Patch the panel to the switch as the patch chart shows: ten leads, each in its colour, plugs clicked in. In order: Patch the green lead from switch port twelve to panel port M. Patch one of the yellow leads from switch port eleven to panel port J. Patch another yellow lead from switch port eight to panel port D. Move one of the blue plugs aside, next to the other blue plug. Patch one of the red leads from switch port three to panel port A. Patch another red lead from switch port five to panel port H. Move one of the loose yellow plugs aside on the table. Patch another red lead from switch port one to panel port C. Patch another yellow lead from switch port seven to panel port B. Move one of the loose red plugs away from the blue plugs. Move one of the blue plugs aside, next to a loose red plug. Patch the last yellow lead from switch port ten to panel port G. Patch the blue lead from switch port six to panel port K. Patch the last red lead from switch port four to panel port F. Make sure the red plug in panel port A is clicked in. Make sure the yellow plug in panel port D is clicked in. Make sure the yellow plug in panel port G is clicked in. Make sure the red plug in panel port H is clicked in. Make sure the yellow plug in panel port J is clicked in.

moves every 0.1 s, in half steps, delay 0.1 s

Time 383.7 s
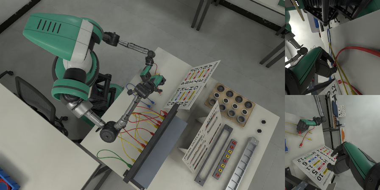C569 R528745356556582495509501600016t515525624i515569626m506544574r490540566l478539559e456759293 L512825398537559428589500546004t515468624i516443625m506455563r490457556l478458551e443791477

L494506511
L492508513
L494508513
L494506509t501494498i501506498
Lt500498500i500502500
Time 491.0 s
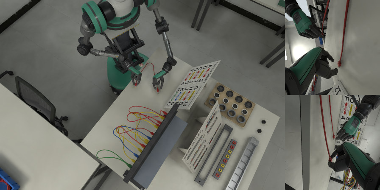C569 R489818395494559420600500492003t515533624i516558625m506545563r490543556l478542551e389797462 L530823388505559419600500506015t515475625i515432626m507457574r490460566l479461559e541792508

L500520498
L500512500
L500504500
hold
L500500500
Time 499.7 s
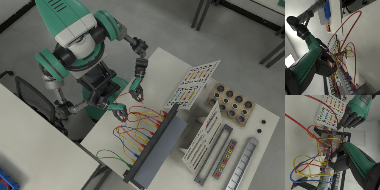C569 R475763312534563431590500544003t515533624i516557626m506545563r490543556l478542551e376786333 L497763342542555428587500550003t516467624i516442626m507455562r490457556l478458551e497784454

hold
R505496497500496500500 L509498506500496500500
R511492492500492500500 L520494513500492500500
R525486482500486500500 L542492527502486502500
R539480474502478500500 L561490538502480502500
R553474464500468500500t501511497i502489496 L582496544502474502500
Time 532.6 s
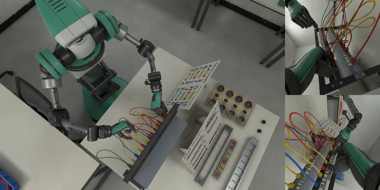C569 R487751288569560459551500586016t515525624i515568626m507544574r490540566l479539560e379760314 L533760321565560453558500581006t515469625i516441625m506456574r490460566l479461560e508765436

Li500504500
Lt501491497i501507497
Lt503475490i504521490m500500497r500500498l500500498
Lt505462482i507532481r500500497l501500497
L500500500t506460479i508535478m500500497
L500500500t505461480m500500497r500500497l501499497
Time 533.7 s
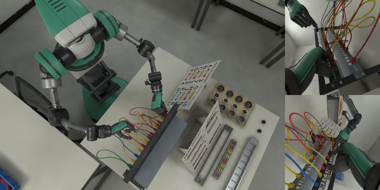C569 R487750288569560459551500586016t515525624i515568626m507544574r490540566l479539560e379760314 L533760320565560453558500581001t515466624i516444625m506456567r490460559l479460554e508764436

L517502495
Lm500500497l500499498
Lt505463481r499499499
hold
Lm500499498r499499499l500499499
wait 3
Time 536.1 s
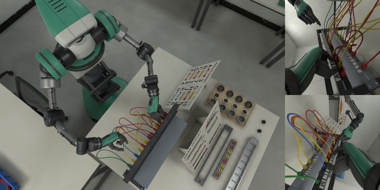C569 R476750272569560459551500586016t515525624i515568626m507544574r490540566l479539560e374758312 L527755311565560454558500582010t515471624i515435625m507456570r490460563l478460557e506761428

R488500484 L458500446m500500502r500500502
L471498465l500500501
L486498484m500500502
Lm500500502
Ll501501501
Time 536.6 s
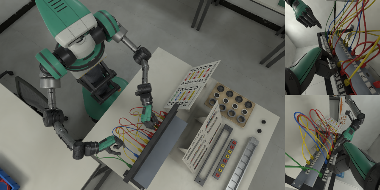C569 R473751268569560459551500586016t515525624i515568626m507544574r490540566l479539560e373756312 L519755301565560454558500582010t515471624i515435625m507456573r490460566l478460559e501758418

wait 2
L500504500
L500510500
L502518500
L502522500
L500520500
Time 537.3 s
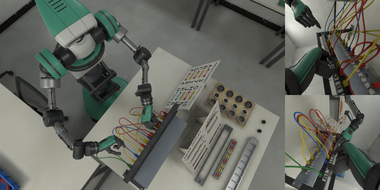C569 R473751268569560459551500586016t515525624i515568626m507544574r490540566l479539560e373756312 L519757301565560454558500581010t515471624i515435625m507456574r490460566l479461559e501759418

L500516500
hold
hold
Lt502501501
Lt501502501i500504501
hold
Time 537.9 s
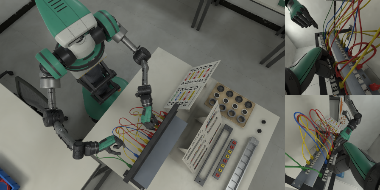C569 R473751268569560459551500586016t515525624i515568626m507544574r490540566l479539560e373756312 L519760301565560454558500581009t514470624i515435625m507456574r490460566l479461559e500761419

Li500505500
Li501507499
Li501507499
Li501505500
Lt502493499i501506498
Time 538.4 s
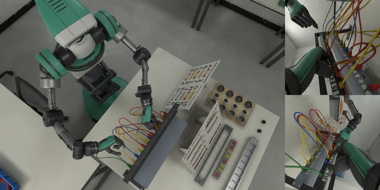C569 R473751268569560459551500586016t515525624i515568626m507544574r490540566l479539560e373756312 L519760301565560454558500581006t514470624i516443626m507456574r490460566l479461559e500761419

Lt503479493i503518491m500500497r500499498l500500498
Lt505467486i506529483r500500497
Li506529484m500500497l501500497
Lt503478492i504522490m500500497r500500497l501499497
L502500500t502486495i502514494m500500497r500500497
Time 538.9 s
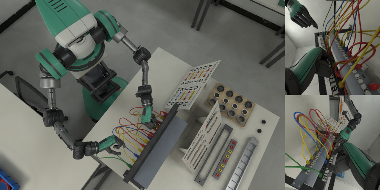C569 R473751268569560459551500586016t515525624i515568626m507544574r490540566l479539560e373756312 L519760301565560454558500581002t514467624i516444625m507456571r490460563l479461557e500761419

L506500499m500500497l500500498
L513500496i502515494m500500497r500500497l500500498
L515500496t503482494i504518492m500500497l500500498
L517502497t503479492i504522490m500500497r500499497l500499498
L515504496t502475491i503525488m500500497l500499498
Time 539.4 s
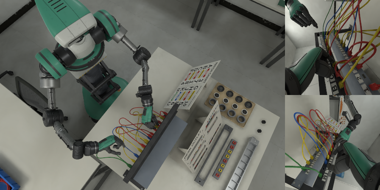C569 R473750269569560459551500586016t515525624i515568626m507544574r490540566l479539560e373756312 L520760300565560453558500581002t515467623i518444625m507456567r490460559l479460554e500760418

Lt501473489i500528485m500500497r500499498
Lt503470486i504531482m500499498l500499499
Lt504468485i505532481r500499499l500499499
hold
Li506532482r499499499
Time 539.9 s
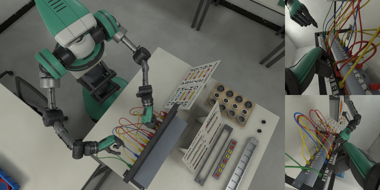C569 R473750269569560459551500586016t515525624i515568626m507544574r490540566l479539560e373756312 L520760300565560453558500581002t515466623i517444625m507455563r490459557l478459551e500760418

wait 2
L511502498
L506502499t502476490i504525488r500499500
L502500500t501492498i501509497
L502500500t500501500i500499500r500501500
L502500500t500501500i500499500r500501500
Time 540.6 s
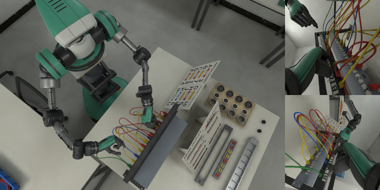C569 R473751268569560459551500586016t515525624i515568626m507544574r490540566l479539560e373756312 L520760301565560454558500581003t515467624i517443625m507455563r490457556l478458551e500761418

Lt500502500i500499500
L502500500t501502500i500499500
Lt501503500i500499499
L500492500
L500484502t500505500i499498499
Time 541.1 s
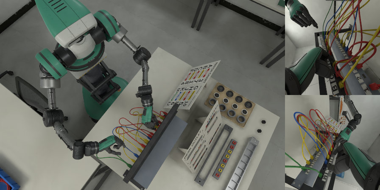C569 R473751268569560459551500586016t515525624i515568626m507544574r490540566l479539560e373756312 L520760300565560454558500582005t515468623i517440625m507455563r490458556l478458551e500760418

L500474512t500509501i499493501m500502503r500500503l501502504
L498470526500502500500t500505501i499493501m500501503r500501504l500501503
L498474550500504500500t500503501i499494501m500501507r500501507l501502506
Rt500503500i500496499 L500482575498504500500m500500504l500501503
R507500507500502500500t500504500i500494499 L502488600498506500500r500500504l500500503
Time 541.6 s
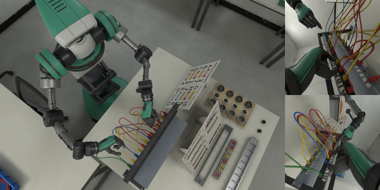C569 R473751268569560459551500586016t515525624i515568626m507544574r490540566l479539560e373756312 L520754307565560453559500581016t515475624i515433626m507456568r490460562l478460556e503760421

R518500513t501515496i502484495m500500498r500500498l500500498 L504488612500506500500m499501504r500500502l500500502
R539500525500504500500t500501500i500499500m500500501r500500499l501500500 L502488612500506498500r500500502
R555502533t501510497i502491497m500500499r500500498l500500499 L501490602500506498500
R572504542500506500500t499495502i498508503m500500501r500500501l500500501 L501494577m500499502r500500501l501500501
R579504548500506500500 L501496553502504500500
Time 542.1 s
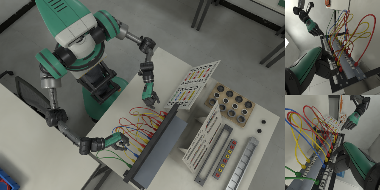C569 R482751273568560457553500585000t516535623i517557623m507544573r490540565l479539559e377757313 L520751333563558448563500577016t515475624i515432626m506458573r490460565l478461558e509765443

R583504548498506500500i498508502 L500498526
R580506544498506500500
R572512528500506500500i500501500 Lm500500501
R561518514
R542514501
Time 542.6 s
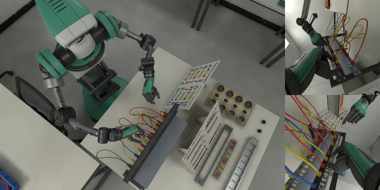C569 R501753282565560454558501582009t515530624i515564626m507544574r490540566l478539559e389757315 L520751337562559448564500577016t515475624i515432626m506457574r490460566l479461559e510766449

R523510498
R509504497
hold
hold
hold
hold
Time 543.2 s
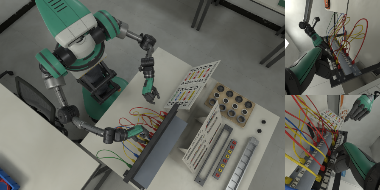C569 R506755282565560454558501582009t515530624i515564626m507544574r490540566l478539559e395756317 L520751337562559448564500577016t515475624i515432626m506457574r490460566l479461559e511765449

R498502498
R498508498
R498516498
R500520498
R500516498
R500512500
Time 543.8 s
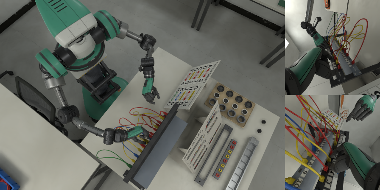C569 R506758282565560454558501582009t515530624i515564626m507544574r490540566l478539559e394757317 L520751337562559448564500577016t515475624i515432626m506457574r490460566l479461559e510765449

Ri500501500
R500508500t501499500
hold
Rt501504500i500496500
hold
Rt501504500
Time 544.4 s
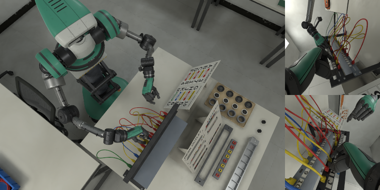C569 R506759282565560454558500582007t514531624i515562625m507544574r490540566l478539559e394758317 L520751338562559448564500577016t515475624i515432626m506457574r490460566l479461559e510765449

Rt501500500i500499500
Rt502513496i502488496m500500499r500500499l500500499
Rt503525490i504475489m500500497r500500497l501500497
Rt505535483i507467482
Rm500500497r500500497
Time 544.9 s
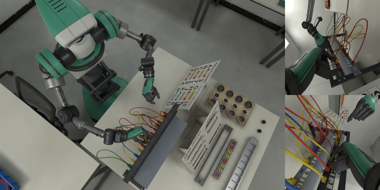C569 R506760282565560454558501582001t515534624i517558625m507544573r490540565l478539558e394758318 L520751337562559448564500577016t515475624i515432626m506457574r490460566l479461559e510765449

R500500500i504468482m500500497r500500497l501501497
R502498498t504530486i505470484m500500497
R505498495t504523491i504477490m500500497r500500497
R510500491t503516494i502483493m500500497r500500497l500500498
R512502488t503520492i503480491m500500497l500500498
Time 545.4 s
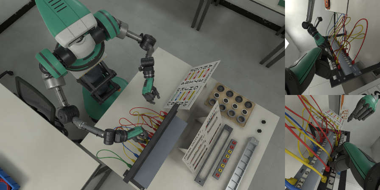C569 R506760281565560454557501582000t514535624i517558625m507544568r490540561l479540554e394758318 L520751338562559448564500577016t515475624i515432626m506457574r490460566l479461559e510765449

R512502488t503524490i504476489m500500497r500501497l500500498
R510502487498502500500t503527488i505473487m500500497l500501498
Rt503530486i506470484
Rt503533484i505467481m500501498r499501499
Rl500501499
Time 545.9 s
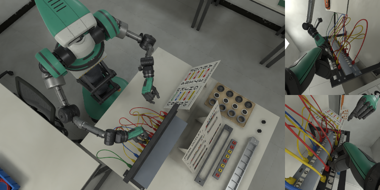C569 R506759281565560454557501582000t517536623i517558625m507544564r491541557l479541551e395757318 L520750338562559448564500577016t515475624i515432626m506457574r490460566l479461559e510765449

Ri506468482r499502499
Rl500501500
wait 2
R506502491
R503500494t501525489i504475488
R503500496t500509497i501491497
R500500498t500499500i500501500
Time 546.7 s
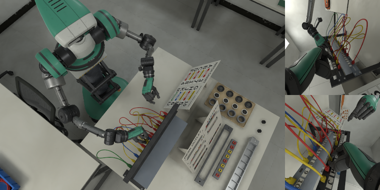C569 R506759281565560453557501582001t516535623i517558625m507545563r490543556l478542551e395757318 L520751338562559448564500577016t515475624i515432626m506457574r490460566l479461559e510765449

Rt500499500i500501500
Rt500498500i500501500
Rt501498500i500502500
R502498498t500497500 L500500498
R502490500i499503500 L494500489
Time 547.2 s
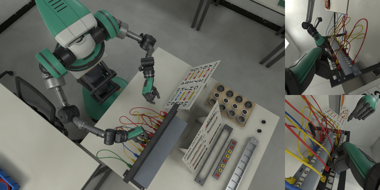C569 R506759281565560453558501582004t516533623i517560625m507545562r490543556l478542551e395757318 L520751338562559448564500577016t515475624i515432626m506457574r490460566l479461559e511765449

R498480498t500496500 L487500480
R489474490 L480500472
R477474478m500499504r500499502l501498502 L477498470
R472482473t500500501i500501500r500498506l500499503 L482498477
R474492473t499500501m500499508r500499505l501498506 L490498486
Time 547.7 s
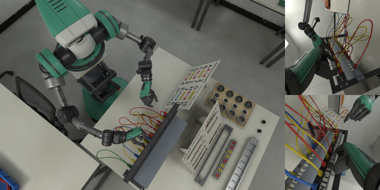C569 R504754278565560453558501582009t516530623i516563625m507544564r490542557l478541552e394755317 L516751332562559448564500577016t515475624i515432626m506457574r490460566l479461559e510765444

R485500483m499500505l500499504
Ri499500500r500500502
R500500500m500500502r500500502l500500502
Rm500500502
Rm500500502r500500502
Rm500500502r500500502l500500501
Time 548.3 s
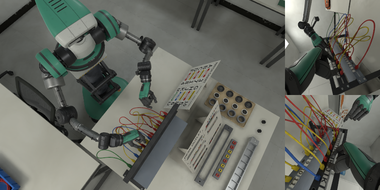C569 R501754275565560453558501582009t515530624i515564625m506544572r490541564l478540558e392755316 L516751331562559448564500577016t515475624i515432626m506457574r490460566l479461559e509765443

Rm500500502
Rm500500502l501500501
Rr500499501
R500502500
R500506500l500499501
R500514500
R500522500
R500524500
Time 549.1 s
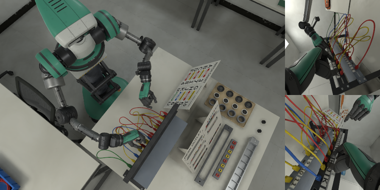C569 R501756275565560453558501582009t515530624i515564625m506543574r490540566l479539560e392755316 L516751331562559448564500577016t515475624i515432626m506457574r490460566l479461559e509765443

R502518500
R500512500
Ri500502500
Rt501499500 L500500500
R502506500
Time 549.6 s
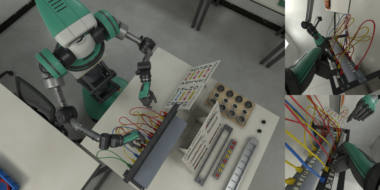C569 R501759275565560453558501581007t514531624i515562625m506543574r490540566l478539560e392757316 L516751331562559448564500577016t515475624i515432626m506457574r490460566l479461559e509765443

Rt500504500i500498501
hold
Ri500497500
R502502500t501499500i501495500
Rt501507498i501493498
Rt503521493i504481493m500500497r500500498l501501498
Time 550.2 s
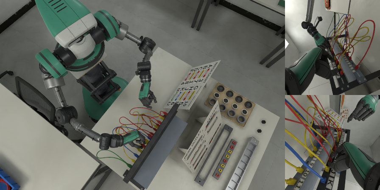C569 R501759275565560453558501582004t514533624i516559625m506543574r490540566l478539560e392757316 L516751331562559448564500577016t515475624i515432626m506457574r490460566l479461559e509765443

Rt504533485i506471484r500500497
Rt505535483i506469482m500500497l501500497
Rt504535483i505468482m500500497r500500497l501500497
R503500496t504532486i505471485m500500497r500500497
R505500495t504525490i504477490m500500497l500500498
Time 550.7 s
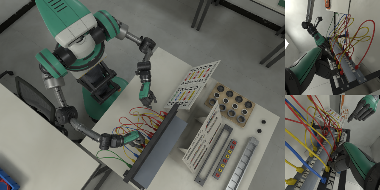C569 R501760275565560453558501582000t514535624i516557625m506544570r490540563l479539557e392757316 L516751331562559448564500577016t515475624i515432626m506457574r490460566l479461559e509765443

R510502489t503518494i503484494m500500497r500500497l500500498
R512502488t503521492i503480491m500500497l500500498
R512504488t503525490i504476489m500500497r500501497l500501498
R512506488t503528488i504473487m500500497l500501498
Rt503531485i506470484r500501498l500501498
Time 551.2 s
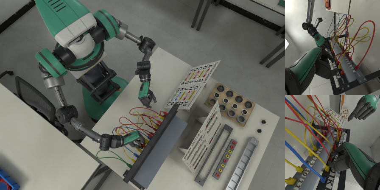C569 R502759275565560454557501582001t516535624i516558625m507544566r490540559l479540553e393756317 L515750331562558448564500577016t515475624i515432626m506457574r490460566l479461559e509765443

Rt504534483i507467482m500501498r500501498
Rr500501499l500501499
Rr500501499
Rr500502499
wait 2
R508504491
R505502497t502526489i505474488
R502500498t500509497i501491497
